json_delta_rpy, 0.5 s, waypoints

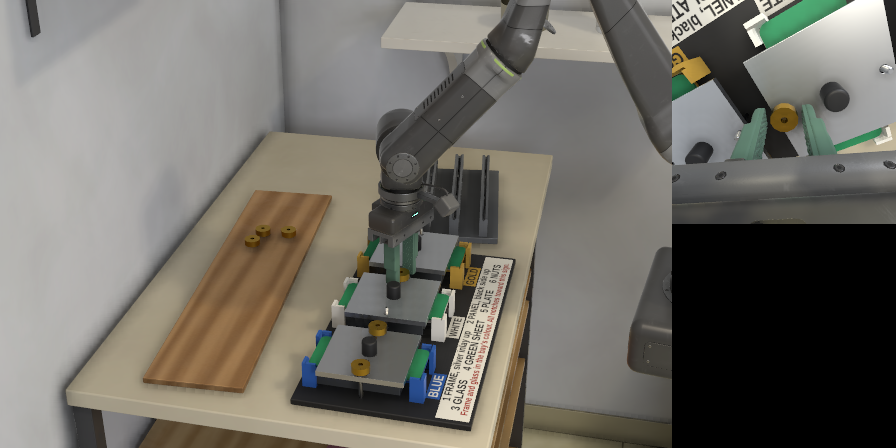R 526 106 67, 0 0 -100, 25 97 0, 34. Base. Camera 17 1526 948, 35 -81 -47, -92 -39 -2

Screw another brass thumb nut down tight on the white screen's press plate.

{"arm": {"position": {"x": 6.5, "y": -1.8, "z": 18.2}, "rotation": {"roll": 0.0, "pitch": 0.1, "yaw": 38.0}, "grip": 0.39}}
